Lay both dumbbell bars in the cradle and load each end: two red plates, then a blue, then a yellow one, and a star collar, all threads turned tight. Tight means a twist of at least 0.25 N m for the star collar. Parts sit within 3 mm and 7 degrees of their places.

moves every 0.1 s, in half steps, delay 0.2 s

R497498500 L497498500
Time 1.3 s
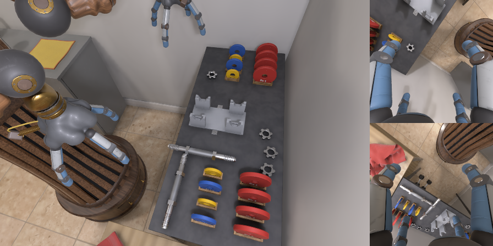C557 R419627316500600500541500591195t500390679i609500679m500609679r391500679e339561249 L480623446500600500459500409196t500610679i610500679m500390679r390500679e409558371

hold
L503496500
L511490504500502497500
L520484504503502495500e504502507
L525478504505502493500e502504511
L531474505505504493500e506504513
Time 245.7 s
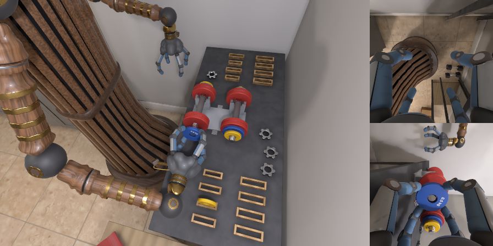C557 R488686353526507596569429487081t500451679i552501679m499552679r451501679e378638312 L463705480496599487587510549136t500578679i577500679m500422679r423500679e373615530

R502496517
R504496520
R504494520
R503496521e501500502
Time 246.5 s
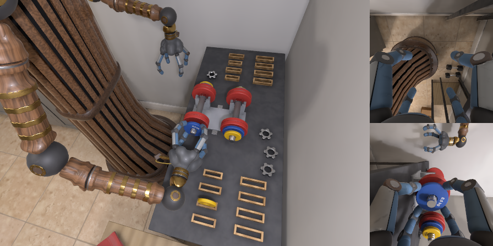C557 R490686359526507596569429487081t500451679i552501679m499552679r450501679e379638313 L463705479496599487587510549136t500578679i577500679m500422679r423500679e373615530

R502496514
R501496510
R500496506
hold
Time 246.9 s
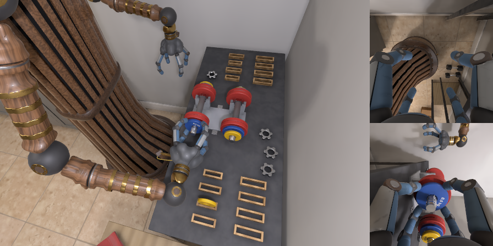C557 R490686362526507596569429487081t500451679i552501679m499552679r450500679e379639314 L463705479496599487587510549136t500578679i577500679m500422679r423500679e373615530

R500496506
R500496506500500500500
hold
R500498506t500513495i483502495m502481494r519503494
R498498504t500505499i494501499m501493499r507501499
R498498501t500499500i501500500m500501500r499500500
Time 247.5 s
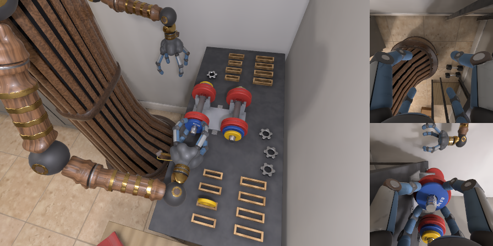C557 R490686362526507596569429486081t500451679i552501679m499552679r450501679e379639315 L463705479496599487587510549136t500578679i577500679m500422679r423500679e373615530

Rt500499500m500501500r499500500
Rt500499500i502500500m500502500r499501500
Rt500499499i503500500m501503500r499501499
Rt500495499i507500500m501507500r495501499
Rt500489499i512500500m502512500r490500499
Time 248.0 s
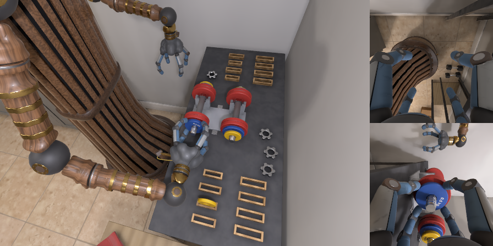C557 R490686362526506596569429486085t500448679i553500678m498553679r447500679e379639315 L463705480496599487587510549136t500578679i577500679m500422679r423500679e373615530

Ri513500500m502513500
R497500497t500495500i507500500m501505500r495499500
R495498491i499500500m500499500
R494498484t500501501
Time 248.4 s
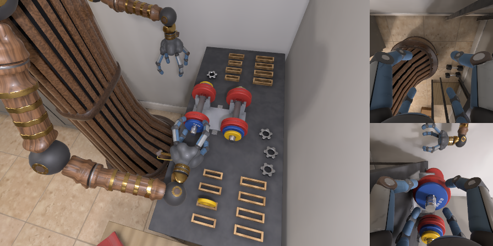C557 R491686362526507596569429486105t500439678i563500678m500563679r440500678e379639315 L463705480496599487587510549136t500578679i577500679m500422679r423500679e373615530

R492496475m500497500
R491494468
R490492464
R491494471e497492484
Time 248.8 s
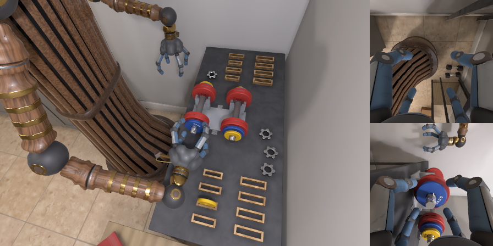C557 R489685359526507596569429486105t500438679i562500678m500563679r438500678e378639314 L463705480496599487587510549136t500578679i577500679m500422679r423500679e373615530

R494496481
hold
R499498498
hold
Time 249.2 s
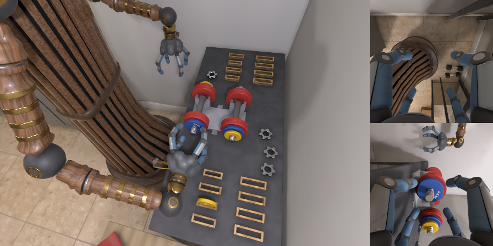C557 R488684353526507596569429486104t500438679i562500678m500562679r438500678e378637311 L463705480496599487587510549136t500578679i577500679m500422679r423500679e373615530

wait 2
R498492501e500492500 L500492500e500492500
R498478501e500478500 L500478500e500480500
R498466501e500464500 L498466501e500464500
R498454501e497458500 L498454501e498456501
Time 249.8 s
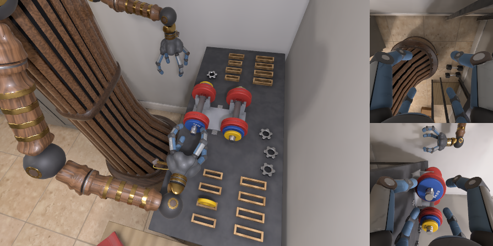C557 R488684353526507596569429486104t500438679i562500678m500562679r438500678e378637311 L463705480496599487587510549136t500578679i577500679m500422679r423500679e373615530

R498444501e494456500 L498444501e498454501
R497450500e497458500 L498450501e498456501
R497454500e499458498 L497456500e500458500
R500458500e500460500 L497460500e500460500
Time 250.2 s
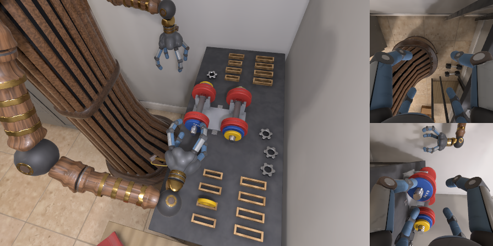C557 R488674353526507596569429486104t500438679i562500678m500562679r438500678e377628311 L464695480496599487587510549136t500578679i577500679m500422679r423500679e373606530

R500458500e500460500 L500460500e500460500
R498460501e501460502 L498460501e500460500
R498460501e500460500 L498460501e500458500
R498460501e501460502 L498460501e500460500
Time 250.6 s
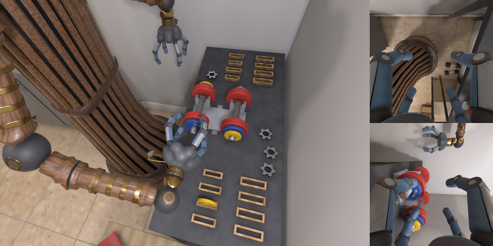C557 R488664352526507596569429486104t500438679i562500678m500562679r438500678e377619311 L463686480496599487587510549136t500578679i577500679m500422679r423500679e373597530

R500460500e500460500 L500460500e500460500
R500462500e502460499 L500462500e500460500
R498470501e504460502 L498470501e500462497
R498482501e504472502 L497484500e500472497
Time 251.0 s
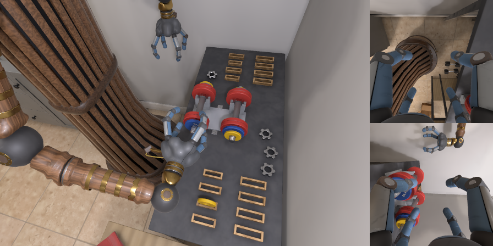C557 R488656353526507596569429486104t500438679i562500678m500562679r438500678e377610311 L464677480496599487587510549136t500578679i577500679m500422679r423500679e373588530

hold
hold
hold
hold
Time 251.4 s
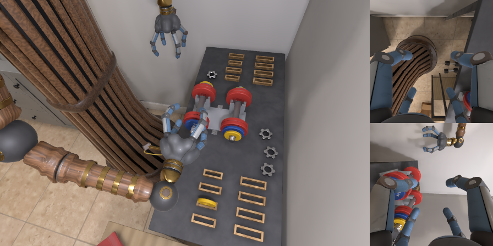C557 R488652353526507596569429486104t500438679i562500678m500562679r438500678e378605311 L463673479496599487587510549136t500578679i577500679m500422679r423500679e373583530

R497496500499500498500t500499499m500501500
R499480498492498491500t500494499i506500500m500506500r494500500
R499456496483496478500t500494500
R499420493469494458500
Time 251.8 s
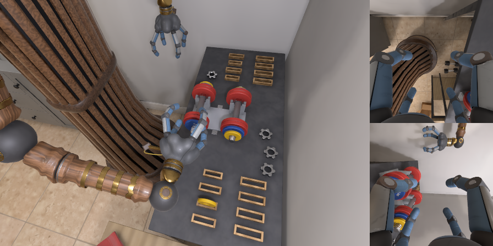C557 R488650352526509596567427488106t500437678i563500678m500563679r437500679e377604310 L463673479496599487587510549136t500578679i577500679m500422679r423500679e373583530

R499388487455492443500e448474471
R500372484449492436500e447468464 L498498501
R499374477447490437500e457470466
R503400455445490447500e477468459
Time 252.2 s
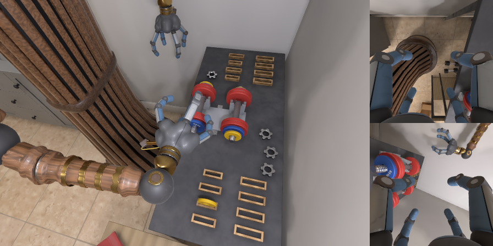C557 R488633350527525593541409513115t500432679i567500678m500567679r433500678e370601307 L463673479496599487587510549136t500578679i577500679m500422679r423500679e373583530

R507430430444490461500e494464444
R511462400443492478500e507454430
R515488381443494489500e515446420
R518504378442496492500e515440423
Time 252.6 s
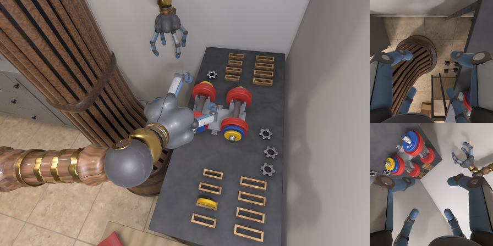C557 R489615337533552579506416554115t500432679i568500678m500568679r433500678e364594297 L463673480496599487587510549136t500578679i577500679m500422679r423500679e373583530

R516516388442496495500e513444433
R512546410441496499500
R509580431439496503500
R506604447440494507500
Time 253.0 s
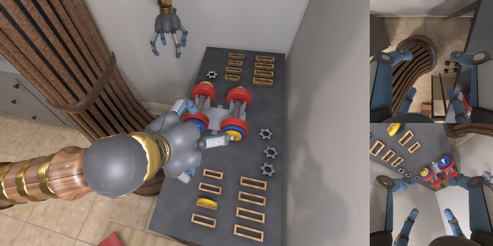C557 R493618311533580551499446584115t500432679i568500678m500568679r433500678e367581280 L463673479496599487587510549136t500578679i577500679m500422679r423500679e373583530

R506618455441494509500
R507624457445488511500
R507624457451480517500e558516500
R506624455457470527500e579526508
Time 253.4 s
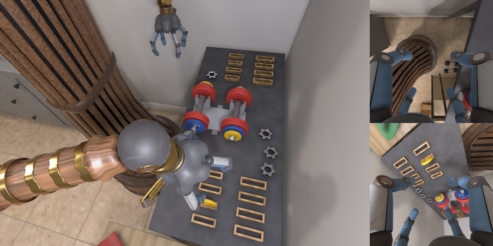C557 R495641297526595514495487599115t500432679i568500678m500568679r433500678e372577274 L463673479496599487587510549136t500578679i577500679m500422679r423500679e373583530

R507626457462462533500e589534520
R507622457467460535500e593532524
R504614462471462534500e586534531
R500586473477472525500e562532534
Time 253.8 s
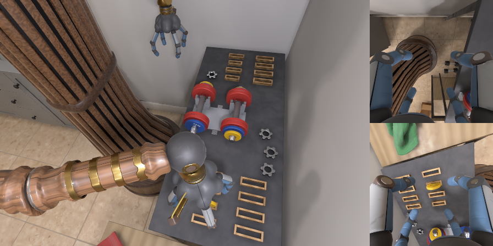C557 R496668286507599489470512595115t500432679i568500678m500568679r433500678e388581275 L463673479496599487587510549136t500578679i577500679m500422679r423500679e373583530

R497556484485482516500e536530532
R495528494491492508500e516518521
R493510501497498503500e504508510
hold
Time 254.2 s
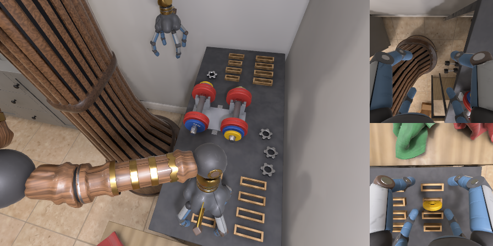C557 R497683279494597476450518585115t500432679i568500678m500568679r433500678e402587281 L464673479496599487587510549136t500578679i577500679m500422679r423500679e373583530

hold
hold
hold
R498500501
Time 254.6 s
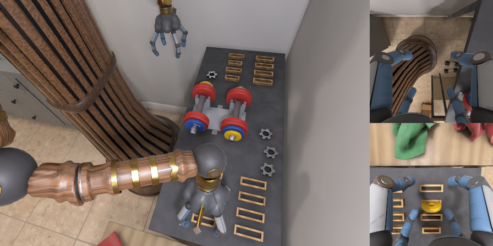C557 R497684279493597475450518585115t500432679i568500678m500568679r433500678e402588282 L463673479496599487587510549136t500578679i577500679m500422679r423500679e373583530

R498502504
hold
hold
hold
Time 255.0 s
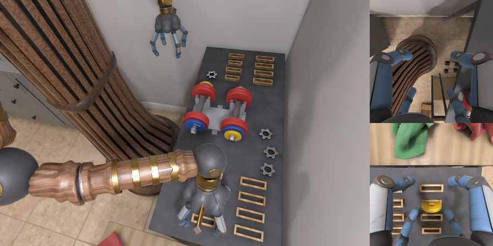C557 R497684280493597475450518585115t500432679i568500678m500568679r433500678e402588282 L463673479496599487587510549136t500578679i577500679m500422679r423500679e373583530

Re496510511
Re491526529
R498498501e487536543
Re487538549
